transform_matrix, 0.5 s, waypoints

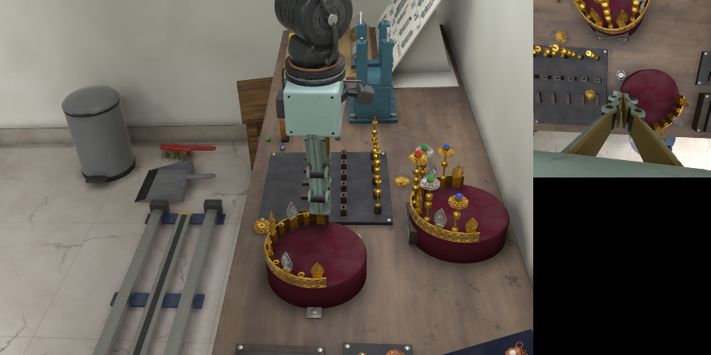R 610 359 93, 0 0 -100, -9 -100 0, 0. Camera 657 -476 730, -13 81 -57, 99 11 -8
matrix: 0.996 -0.085 0.001 0.610 -0.085 -0.996 -0.003 0.359 0.001 0.003 -1.000 0.093; gripper: 0.000

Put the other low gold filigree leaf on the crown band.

matrix: 0.996 -0.085 0.002 0.610 -0.085 -0.996 -0.002 0.359 0.002 0.002 -1.000 0.092; gripper: 0.012
